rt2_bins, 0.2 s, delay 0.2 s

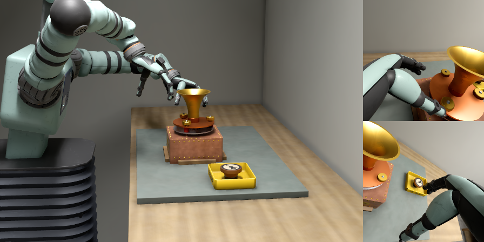R 396 -221 1073, 0 0 -100, 87 -50 0, 81, tips 12 -11 103, 20 89 104, 6 90 105. L 518 -36 1008, -1 -81 -59, -100 -1 4, 77, tips 13 5 105, 20 -84 106, 5 -84 106. Base. Camera 349 -1661 1363, 8 97 -25, 100 -9 -1

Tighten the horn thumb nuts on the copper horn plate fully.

0 128 128 128 128 128 128 0 128 128 128 128 128 128 128 128 128 128 155 138 128 128 128 0 128 128 128 128 128 128 128 128 128 128 128 128
